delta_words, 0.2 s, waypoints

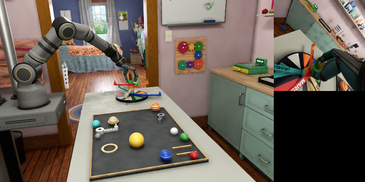R -52 312 1250, 1 100 -1, 100 -1 8, 26, tips 12 20 104, 18 58 105, 3 59 105. Base. Camera 421, -1 29 96, 100 5 0

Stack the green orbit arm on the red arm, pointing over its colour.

R away 1 tipaway 0 open 1t500499500i500501500m500501500 B500500500
